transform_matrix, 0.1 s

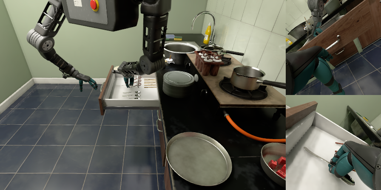R 309 143 28, 0 1 -100, 93 38 1, 0, tips 16 37 122, 22 46 124, 4 43 124, -12 47 121. L 102 373 8, 9 -14 -99, -61 78 -17, 96, tips 15 12 123, 21 -106 124, 4 -106 125, -13 -107 122. Base. Camera -560 -638 682, 68 50 -54, 60 -80 1
right matrix: -0.375 0.927 0.004 0.309 0.927 0.375 0.006 0.143 0.004 0.006 -1.000 0.028; gripper: 0.000; thumb: 0.016 0.037 0.122; index: 0.022 0.046 0.124; middle: 0.004 0.043 0.124; ring: -0.012 0.047 0.121
left matrix: -0.789 -0.606 0.095 0.102 -0.614 0.778 -0.137 0.373 0.010 -0.166 -0.986 0.008; gripper: 0.096; thumb: 0.015 0.012 0.123; index: 0.021 -0.106 0.124; middle: 0.004 -0.106 0.125; ring: -0.013 -0.107 0.122
base: 0.000 0.000 0.000

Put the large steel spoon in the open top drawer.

right matrix: -0.379 0.925 0.006 0.309 0.925 0.379 0.005 0.145 0.002 0.008 -1.000 0.016; thumb: 0.016 0.041 0.122; index: 0.021 0.042 0.123; middle: 0.004 0.043 0.122
left matrix: -0.798 -0.596 0.092 0.095 -0.603 0.787 -0.135 0.365 0.008 -0.163 -0.987 0.001
